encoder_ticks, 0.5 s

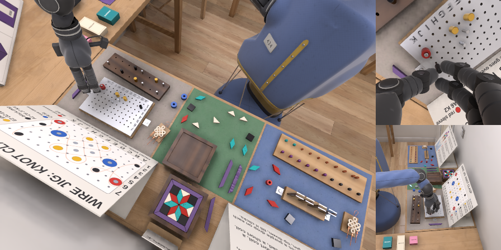R joints 135 33 -124 97 -63 31 76, 837 -174 77, 17 17 -97, 17 96 20, 0, tips 0 -11 176, 15 12 179, -15 5 177. Torso joints 324. Base. Camera 757 255 634, -22 -26 -94, -86 50 6
3582,2421,632,3152,1335,2400,2915,0,0,-11,176,15,12,179,-15,5,177,324,0,0,2048

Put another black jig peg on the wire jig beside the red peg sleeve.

3562,2423,632,3148,1352,2387,2882,0,0,-8,175,15,6,177,-15,5,177,325,0,0,2048
